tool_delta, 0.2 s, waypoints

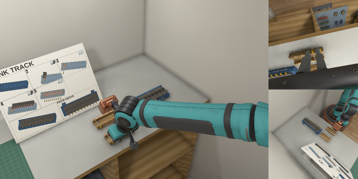R -62 777 634, -21 94 28, -81 0 -59, 15. Camera 824, 0 64 77, 100 0 0

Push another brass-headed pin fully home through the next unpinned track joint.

R500496516500500501500
